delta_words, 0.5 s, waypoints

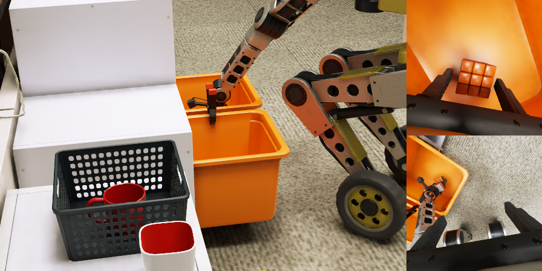R 170 549 2152, 0 100 0, 59 0 81, 110. L -10 1024 1987, -20 97 17, 48 -5 88, 79. Camera 1170, -1 45 89, 100 3 0

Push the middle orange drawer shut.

R up 13 L up 14
